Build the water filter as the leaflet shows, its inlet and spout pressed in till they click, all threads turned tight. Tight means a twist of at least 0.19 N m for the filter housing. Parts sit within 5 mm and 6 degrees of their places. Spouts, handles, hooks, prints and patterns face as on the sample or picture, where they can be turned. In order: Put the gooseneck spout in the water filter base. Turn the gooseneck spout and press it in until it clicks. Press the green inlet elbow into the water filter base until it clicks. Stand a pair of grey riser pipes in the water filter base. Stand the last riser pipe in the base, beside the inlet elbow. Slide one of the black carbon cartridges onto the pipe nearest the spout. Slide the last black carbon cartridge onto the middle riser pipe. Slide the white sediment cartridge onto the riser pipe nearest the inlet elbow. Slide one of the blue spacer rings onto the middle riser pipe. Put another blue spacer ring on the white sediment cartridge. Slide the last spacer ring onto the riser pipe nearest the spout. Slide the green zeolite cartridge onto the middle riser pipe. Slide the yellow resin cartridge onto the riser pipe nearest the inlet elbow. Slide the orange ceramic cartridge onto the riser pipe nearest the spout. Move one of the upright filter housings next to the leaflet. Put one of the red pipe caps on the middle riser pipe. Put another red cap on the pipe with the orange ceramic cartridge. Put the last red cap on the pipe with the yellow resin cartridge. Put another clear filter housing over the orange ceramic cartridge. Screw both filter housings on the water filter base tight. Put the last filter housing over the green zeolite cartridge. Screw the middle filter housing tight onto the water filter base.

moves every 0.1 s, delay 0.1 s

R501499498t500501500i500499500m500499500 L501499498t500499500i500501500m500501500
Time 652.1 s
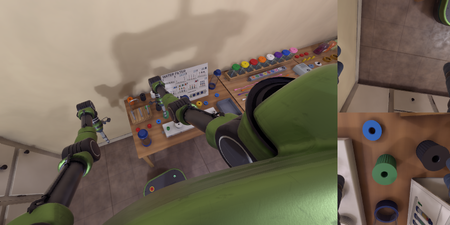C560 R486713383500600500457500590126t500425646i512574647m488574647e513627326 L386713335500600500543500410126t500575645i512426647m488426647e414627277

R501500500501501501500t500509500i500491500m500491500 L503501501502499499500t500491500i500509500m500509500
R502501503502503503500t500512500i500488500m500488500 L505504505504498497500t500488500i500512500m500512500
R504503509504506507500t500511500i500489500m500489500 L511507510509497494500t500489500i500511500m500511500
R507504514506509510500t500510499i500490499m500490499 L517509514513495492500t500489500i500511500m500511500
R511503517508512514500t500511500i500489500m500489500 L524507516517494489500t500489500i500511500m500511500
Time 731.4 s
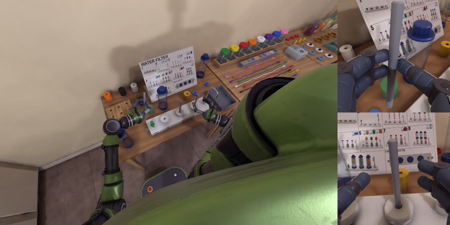C559 R549668366457510590590499543061t500460646i512538646m488538646e534653258 L470651354524528593595510472006t500511645i512487646m488487646e442654223

L565520482513502491500
L557528484514504490500
L541531488512506490500
L526531492509506492500
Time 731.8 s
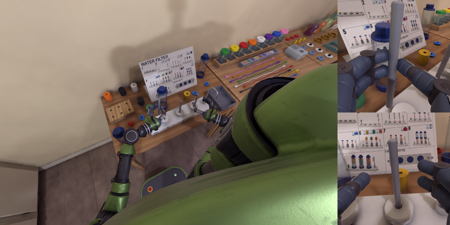C559 R549668366457510590590499543061t500460646i512538646m488538646e534653258 L489658349529513595595505470006t500511645i512487646m488487646e441654216

L512521496
hold
L501504499
hold
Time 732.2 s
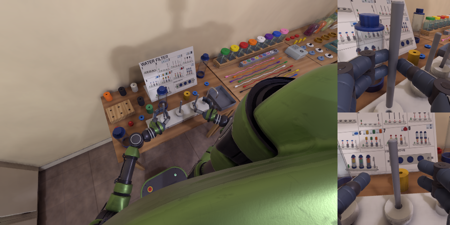C559 R549668366457510590590499543061t500460646i512538646m488538646e534653258 L492663348533507594594502467006t500511645i512487646m488487646e441654216

L500500499
hold
L500500499t500490496i500511496m500511496
L500507499
L500514498
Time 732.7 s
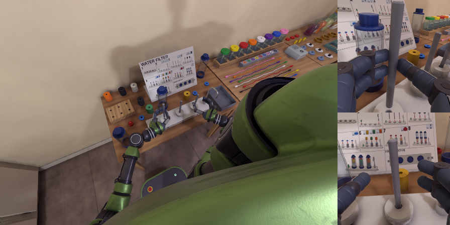C559 R549668366457510590590499543061t500460646i512538646m488538646e534653258 L492664348533507594594502467006t500511645i512487646m488487646e441654216

L500517498
L500516498
L500514499
L500512499
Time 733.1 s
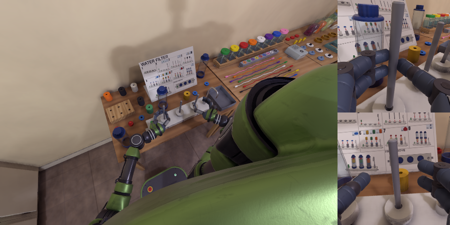C559 R549668366457510590590499543061t500460646i512538646m488538646e534653258 L492669348533507594594502467006t500511645i512488646m488487646e441654217

L500509499
hold
L499505498499500500500
hold
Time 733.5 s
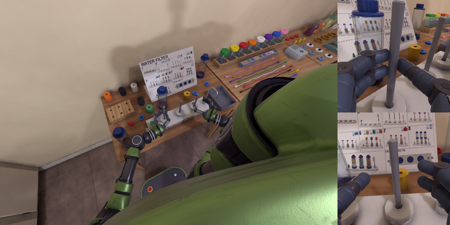C559 R549668367457510590590499543061t500460646i512538646m488538646e534653259 L492671348533507594594502467006t500511645i512488646m488487646e442654218

hold
hold
L500509499t500482491i500516493m500516493
L500514499t500476487i500521490m500521490
L500519499t500475486i500521489m500521489
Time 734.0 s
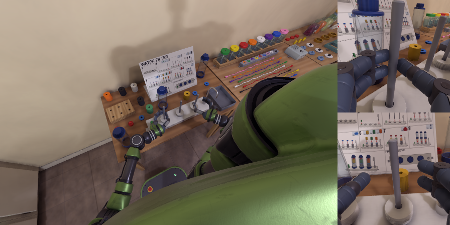C559 R549668367457510590590499543061t500460646i512538646m488538646e534653259 L492672348533507594594502467005t500510645i512488646m488488646e442654218

L500521498i500522489m500522489
L499518498
L499511498
L499503498
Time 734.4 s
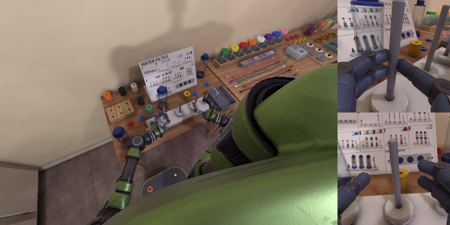C559 R549668367457510590590499543061t500460646i512538646m488538646e534653259 L492675348533506594594502467005t500510645i512488646m488488646e442654219

L499499498
L500498498
hold
hold
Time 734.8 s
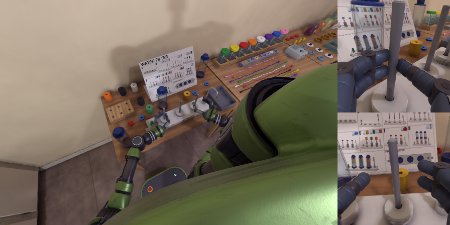C559 R549668366457510590590499543061t500460646i512538646m488538646e534653258 L492675348533508594594502467005t500510645i512488646m488488646e442654218

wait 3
L499499498
hold
hold
R496494507499501499500 L499499497t500487494i500511495m500511495
R490489516497502498500 Lt500499500i500501500m500501500
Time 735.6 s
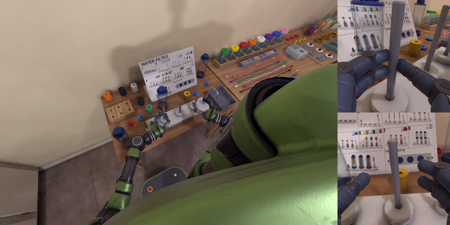C559 R549668366457510590590500543061t500460646i512538646m488538646e534653258 L492675348533508594594502467005t500510645i512488646m488488646e442654218

R481478528495504495500 L499499496t500501500i500499500m500499500
R473469536493505492500 L498499495t500503500i500498500m500498500
R466459539490505490500 L496499486t500503499i500497499m500497499
R460453539488506489500 L491498477499500500500t500509500i500492500m500492500
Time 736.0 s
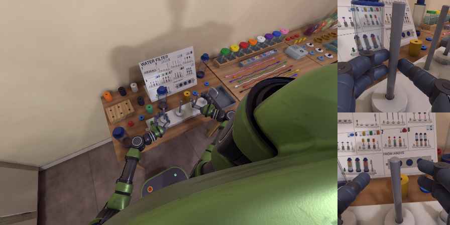C559 R543662375461518590592497540061t500460646i512538646m488538646e537653259 L492675347533508594594502467011t500514645i512486647m488486646e441654216

R452452535486507490500 L483492469494497500500t500517500i500484500m500484500
R444456531485508492500 L475484469488494499500t500524501i500477501m500477501
R437463528485508494500 L467479477482490499500i500482500m500482500
R432471525484508496500 L460478487480488498500
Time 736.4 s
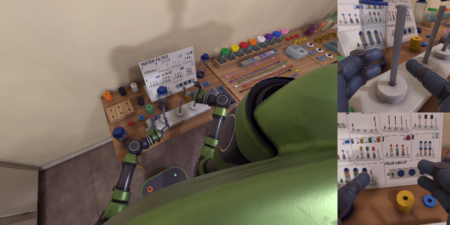C559 R529649387470536589594493534061t500460646i512538646m488538646e541654266 L486673339530515594595499470046t500532646i512469647m488469647e440653205

R429479523483508496500 L456480499479486498500
R427486520481508496500 L454482507479485498500
R425493518481509496500 L452485514479484497500
R424499515480510497500 L450487517479483497500
